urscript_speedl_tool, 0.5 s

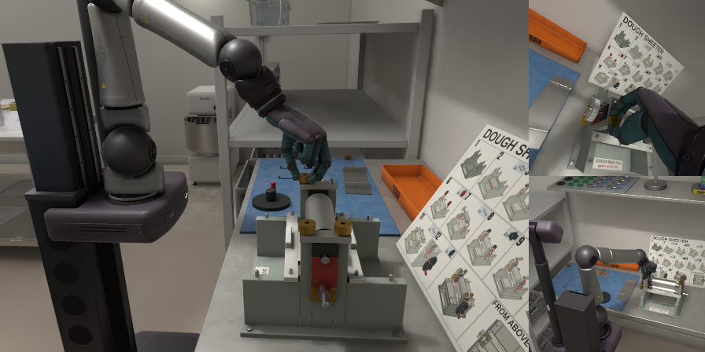R 71 253 701, 0 100 0, 95 0 -30, 15, tips 16 31 124, 24 60 126, 6 62 126, -10 43 56, -22 41 51. Base. Camera 439, -1 34 94, 100 2 0

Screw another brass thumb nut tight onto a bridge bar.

speedl(in_tool([0.000, 0.000, 0.002, 0.02, 0.01, 0.51]), a=5)
rq_move(254)
set_thumb([0.000, 0.000, 0.000])
set_index([0.000, 0.000, 0.000])
set_middle([0.000, 0.000, 0.000])
set_ring([0.000, 0.000, 0.000])
set_little([0.000, 0.000, 0.000])
set_base([0.000, 0.000, 0.000])
